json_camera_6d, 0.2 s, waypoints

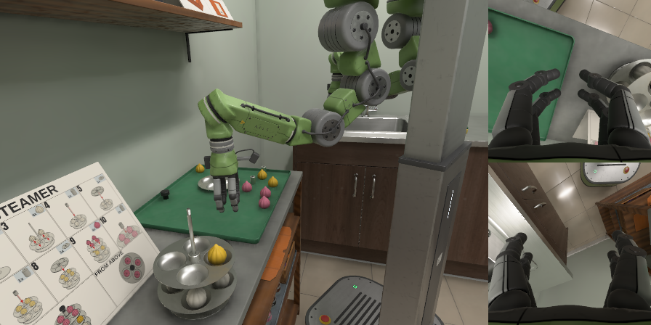R 452 -247 1454, 5 94 33, -73 27 -63, 126, tips 18 -74 147, 18 74 147, -18 74 147, -18 -74 147. L -40 109 792, 10 94 32, -5 33 -94, 29, tips 18 22 146, 18 -23 146, -18 -22 146, -18 22 146. Base. Camera 490, -5 -94 -33
{"right": {"position": [0.452, -0.247, 1.454], "rotation": [0.686, 0.208, -0.698, -0.726, 0.267, -0.634], "gripper": 0.126, "thumb": [0.018, -0.074, 0.147], "index": [0.018, 0.074, 0.147], "middle": [-0.018, 0.074, 0.147], "ring": [-0.018, -0.074, 0.147]}, "left": {"position": [-0.040, 0.109, 0.792], "rotation": [0.994, -0.073, -0.082, -0.053, 0.331, -0.942], "gripper": 0.029, "thumb": [0.018, 0.022, 0.146], "index": [0.018, -0.023, 0.146], "middle": [-0.018, -0.022, 0.146], "ring": [-0.018, 0.022, 0.146]}, "base": [0.000, 0.000, 0.000]}

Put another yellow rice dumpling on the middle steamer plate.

{"right": {"position": [0.451, -0.247, 1.454], "rotation": [0.686, 0.209, -0.697, -0.726, 0.265, -0.634], "gripper": 0.126, "thumb": [0.018, -0.074, 0.147], "index": [0.018, 0.074, 0.147], "middle": [-0.018, 0.074, 0.147], "ring": [-0.018, -0.074, 0.147]}, "left": {"position": [-0.031, 0.103, 0.856], "rotation": [0.986, -0.079, -0.149, -0.114, 0.340, -0.934], "gripper": 0.029, "thumb": [0.018, 0.022, 0.146], "index": [0.018, -0.023, 0.146], "middle": [-0.018, -0.022, 0.146], "ring": [-0.018, 0.022, 0.146]}, "base": [0.000, 0.000, 0.000]}
